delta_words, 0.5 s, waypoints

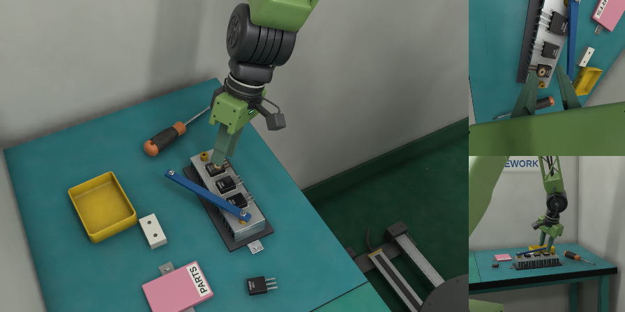R -29 688 577, -27 92 -27, -44 -37 -82, 33. Base. Camera 769, -1 76 65, 100 1 0

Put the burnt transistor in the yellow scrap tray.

R left 5 down 1 near 4 tipnear 18 cw 32 tipright 6 B500500500
